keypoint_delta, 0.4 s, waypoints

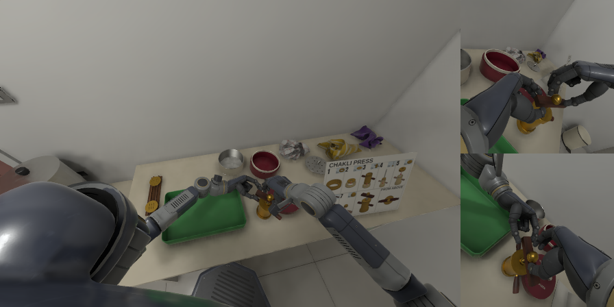R 162 580 280, -2 100 5, -38 -5 92, 39, tips 15 20 124, 24 74 125, 6 74 125, -10 39 64, -21 39 59. L 115 609 306, 83 30 -47, -49 0 -87, 28, tips 15 -25 125, 23 -69 126, 6 -68 125, -10 -40 66, -21 -39 60. Base. Head 20 49. Camera 760, 0 75 66, 100 0 0

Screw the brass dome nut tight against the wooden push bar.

R502500493496502508493495515t500500500i500500500m500501500r500501502l500500501 L500499499502501503497501496t500500500i500500500m500501500r500500500l500500500 B500500500
